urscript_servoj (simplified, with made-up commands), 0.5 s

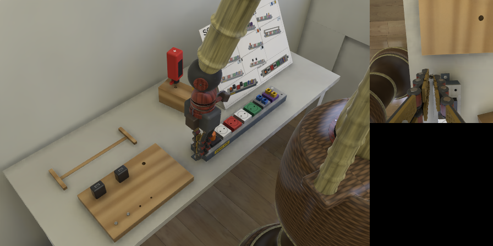R joints -50 8 49 105 2 17 -59, 295 318 91, -1 1 -100, 96 29 0, 8. Torso joints 260. Base. Camera -268 649 879, 62 -31 -72, -44 -90 0
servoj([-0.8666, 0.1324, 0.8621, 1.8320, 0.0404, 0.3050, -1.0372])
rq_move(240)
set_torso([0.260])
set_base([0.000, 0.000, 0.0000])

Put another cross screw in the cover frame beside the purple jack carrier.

servoj([-0.5750, 0.0450, 0.9011, 1.9647, 0.0090, 0.2276, -1.2995])
rq_move(255)
set_base([0.000, 0.000, -0.0001])
